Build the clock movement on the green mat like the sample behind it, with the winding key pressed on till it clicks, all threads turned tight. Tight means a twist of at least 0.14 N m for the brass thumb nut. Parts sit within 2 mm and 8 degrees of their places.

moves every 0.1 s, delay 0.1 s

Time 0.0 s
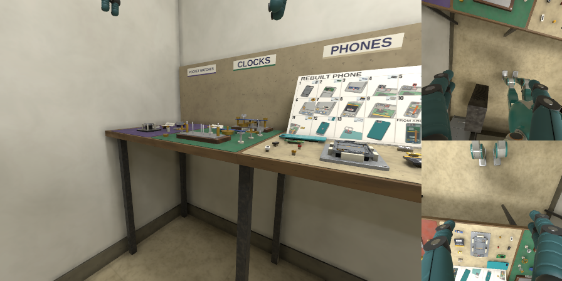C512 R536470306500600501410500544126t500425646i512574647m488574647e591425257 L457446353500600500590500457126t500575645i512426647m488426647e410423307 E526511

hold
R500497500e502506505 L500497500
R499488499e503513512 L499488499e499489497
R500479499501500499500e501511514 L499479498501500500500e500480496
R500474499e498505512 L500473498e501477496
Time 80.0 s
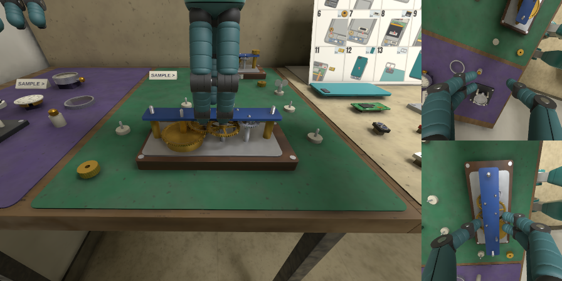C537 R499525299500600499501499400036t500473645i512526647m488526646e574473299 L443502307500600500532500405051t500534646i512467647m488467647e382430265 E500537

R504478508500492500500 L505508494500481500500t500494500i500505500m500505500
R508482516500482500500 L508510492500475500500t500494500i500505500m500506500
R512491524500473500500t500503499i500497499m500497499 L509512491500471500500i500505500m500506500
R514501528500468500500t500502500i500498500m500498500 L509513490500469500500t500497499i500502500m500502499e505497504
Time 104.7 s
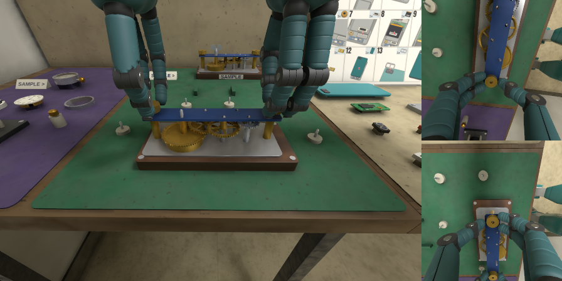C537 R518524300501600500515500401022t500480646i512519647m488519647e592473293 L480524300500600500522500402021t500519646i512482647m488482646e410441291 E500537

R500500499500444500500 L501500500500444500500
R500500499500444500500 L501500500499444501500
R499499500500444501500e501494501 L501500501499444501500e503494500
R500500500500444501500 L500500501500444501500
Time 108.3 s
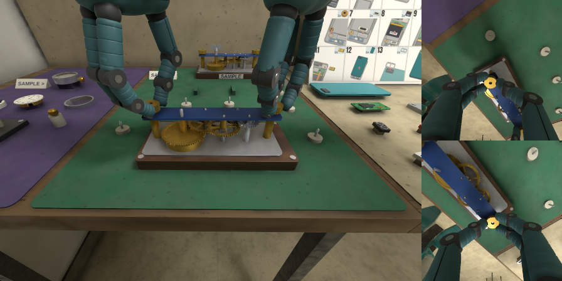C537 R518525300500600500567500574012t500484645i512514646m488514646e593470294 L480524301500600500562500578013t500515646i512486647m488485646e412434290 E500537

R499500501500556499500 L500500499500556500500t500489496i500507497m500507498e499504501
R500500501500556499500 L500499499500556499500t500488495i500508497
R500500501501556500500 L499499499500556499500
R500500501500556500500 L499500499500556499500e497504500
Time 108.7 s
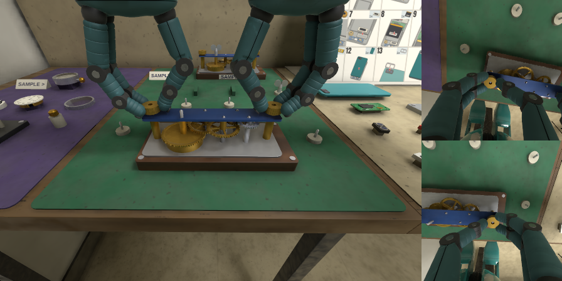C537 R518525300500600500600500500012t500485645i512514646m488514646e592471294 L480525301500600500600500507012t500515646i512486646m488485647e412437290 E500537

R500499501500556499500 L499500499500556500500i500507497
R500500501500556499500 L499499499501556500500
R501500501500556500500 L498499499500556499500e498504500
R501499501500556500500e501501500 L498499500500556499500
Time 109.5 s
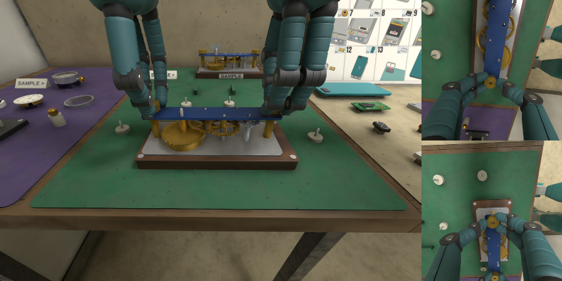C537 R518525300500600500492500400012t500485645i512514646m488514646e592473293 L480524300500600500499500400012t500515646i512486646m488485647e410441291 E500537

R500500499500556500500 L498499501500556500500
R500500499500556499500t500507497i500494498m500495498 L499499502501556500500t500491497i500506498m500505498
R500499499500555499500t500503499i500498499m500498499 L499499502501556499500t500497499i500502499m500502499e499503500
R500500499500548500500t500499500i500501500m500501500 L499499502500548499500t500501500i500499500m500499500
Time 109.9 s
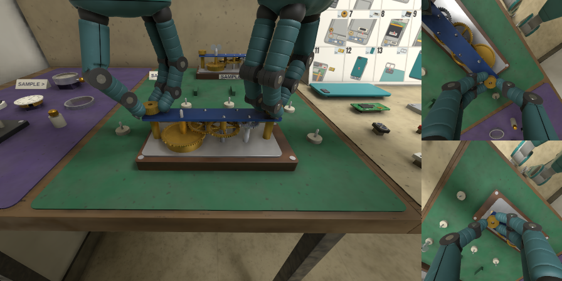C537 R519525300501600500421501439012t500485645i512514646m488514646e592475293 L479525300500600500426500433013t500515646i512486646m488485647e409443291 E500537

R500499500500510501500t500498500i500502500m500503500 L500499501500510500500t500502500i500498500m500498500
R500499501500469500500t500498500i500503500m500503500 L500499501500469501500t500503500i500497500m500497500e502496500
R500499501500448500500 L500499500500448501500t500503500m500497500
R499499500499444500500 L501499499500444500500i500498500
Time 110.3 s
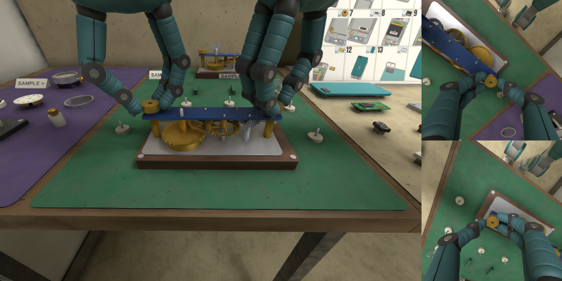C537 R519524300500600501423501436018t500482645i512517646m488517646e593475293 L479524300500600500428499431018t500518646i512483647m488483647e408442291 E500537

R499499500500444500500i500501500m500501500e500493500 L501499499500444500500e502494499
R499500500500444500500t500499500 L501499500500444500500
R500500501500444501500m500501500 L501500500500444501500
R499501500500444500500i500501500 L500502499499444501500e502495500
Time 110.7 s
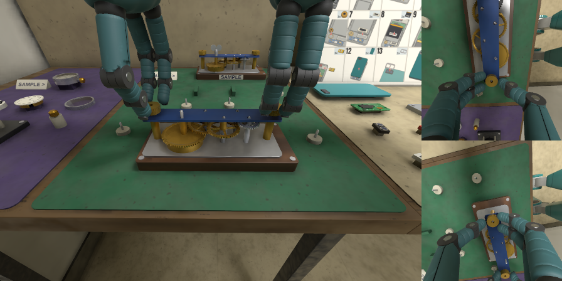C537 R518525300501600500495500400020t500481645i512518646m488518646e592474293 L479524300500600500502500400021t500520646i512482647m488481647e409441290 E500537

R499499500500444500500 L501500500500444500500
R499499499500445500500 L501499500500444500500
R500500500500445501500 L500500500499445501500e503496500
R500500500500444501500 L500500501499444501500
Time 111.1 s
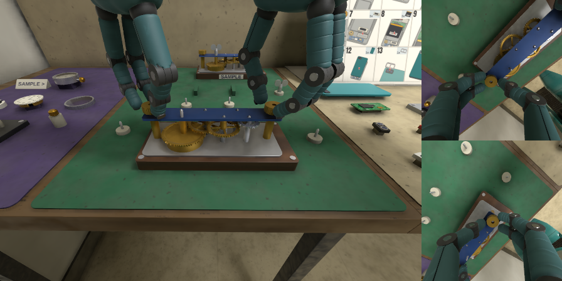C537 R518524300500600500570500428021t500481645i512519646m488518646e592473294 L480524300500600500575500434022t500520646i512482647m488481647e410439290 E500537

R500500499500444500500e500494501 L501499501500444501500
R499500499500444500500 L500500501500444500500
R500500499500444500500 L500500501500444500500e504494499
R500500499500444500500 L500500501500444501500
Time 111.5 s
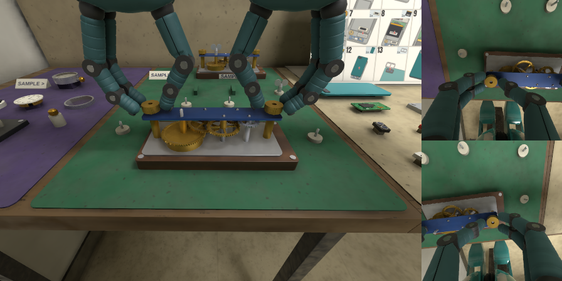C537 R518524300500600500600500503021t500481645i512519646m488518646e592471294 L480524301500600500599500510022t500520646i512482647m488481647e411437290 E500537

R500500499500444501500 L500499501500444501500
R500500499500444501500 L500500501500444501500e504494499
R501500499500444500500 L499500500500444501500
R501500500500444500500 L499500500500445500500
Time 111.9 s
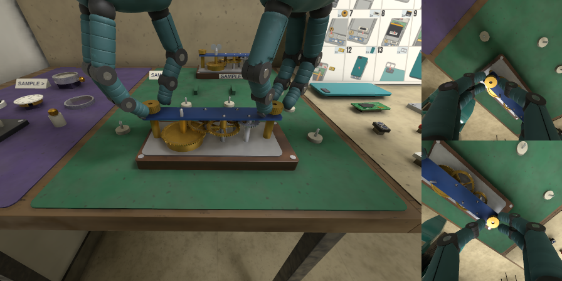C537 R518524300500600500565500576021t500481645i512519646m488518646e593470294 L480524301500600500559500580022t500520646i512482647m488481647e412435290 E500537

R501501500500444500500 L499501500500444500500e502493498
R501500500500444500500e501495500 L499500501500444501500
R501500500500445500500 L500500500499445501500
R501500501500444501500 L500500500500444500500
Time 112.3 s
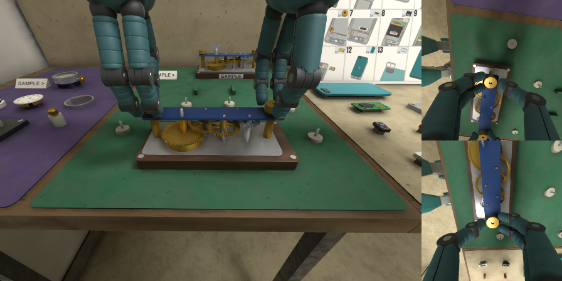C537 R518524300500600500488500599021t500481645i512519646m488518646e593469294 L479524301500600500482500598022t500520646i512482647m488481647e414431289 E500537

R501502500499444500500 L499502499500444500500
R500501501500444500500 L499501499500444501500e504491498
R500501501500444500500 L499501499499444501500
R501501501500448500500 L500501499499448500500
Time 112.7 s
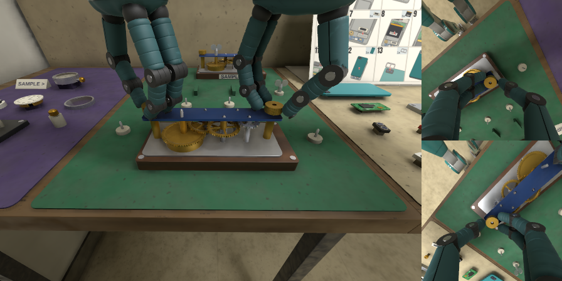C537 R519525300500600500419500559021t500481645i512519646m488518646e593468293 L479524301500600500415500553022t500520646i512482647m488481647e415429289 E500537

R500501500500467500500e501496500 L500501500500466500500
R500502500 L500502500
R500501500500498500500 L500502500
R500501500
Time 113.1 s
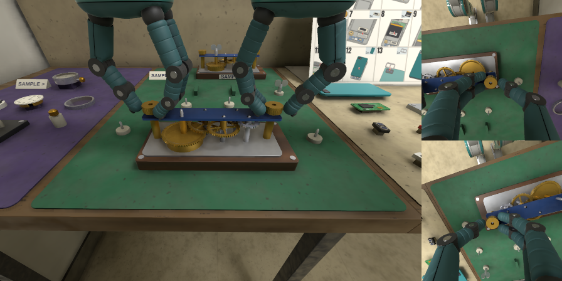C537 R519525300500600500403500523021t500481645i512519646m488518646e593467294 L479525301500600500401500515021t500520646i512482646m488482646e416427288 E500537

Li500499500
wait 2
R500499500m500501501 L500500500
R500498500t500504500i500497500m500497500 L500498500t500494499i500503500m500504500
Rt500505500i500496500m500496500 Li500504500
Ri500496500m500495500 Lt500494499i500504500m500505500
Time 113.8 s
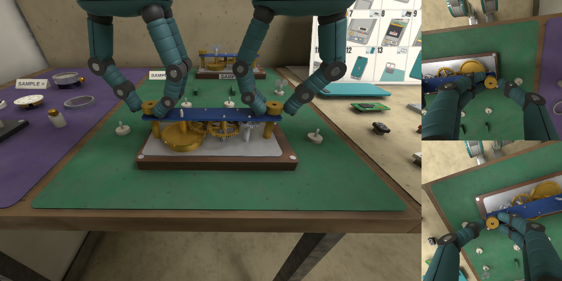C537 R519525300500600500403500523018t500482645i512518646m488517647e593467293 L479524301500600500401500515018t500518646i512482646m488483647e416427288 E500537

Rt500499500i500496500m500495500 L500500500t500500499i500504500m500505500
Ri500496500m500500501 Lt500499500i500501500m500501500
Rt500504498i500499499m500498499 Lt500494498i500503499m500503499
Rt500511497i500496499m500495498 Lt500488496i500506498m500507497
Rt500512496i500495498m500493497 Lt500485494i500509496m500510496
R500500500500503500500i500494498 L500500500500504500500
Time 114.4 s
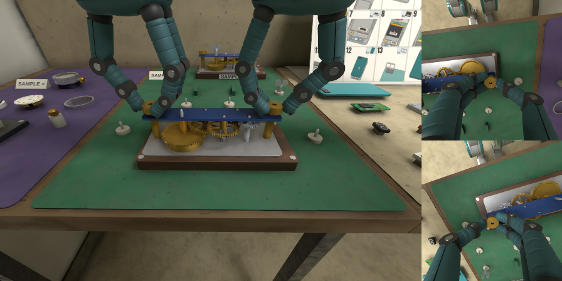C537 R519525300501600500403501523013t500484645i512515646m488514647e593467294 L479524301500600500401500516013t500515645i512485646m488485647e416427288 E500537

R499500500500521500500t500510496i500493497m500493497 L500500500500523500500i500509496m500510496
R499500500500540500500 L501500501500543499500i500508497e498504501
R499500500500550500500t500511495i500493497m500493497 L501500501500554499500
R499499500500551500500t500513495i500492497m500492497 L501499501500556499500
